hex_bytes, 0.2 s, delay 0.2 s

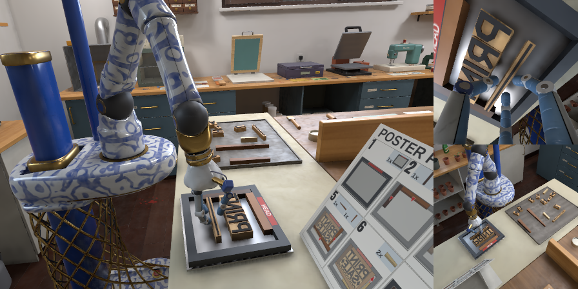R -33 419 564, 12 99 3, -98 12 -18, 30, tips 0 -23 146, 20 11 147, -20 11 147. Base. Camera 452, -2 39 92, 100 4 0

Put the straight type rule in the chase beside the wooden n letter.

8027B283D84F80B7FC8D58007D28018268108007D88187FF800800800
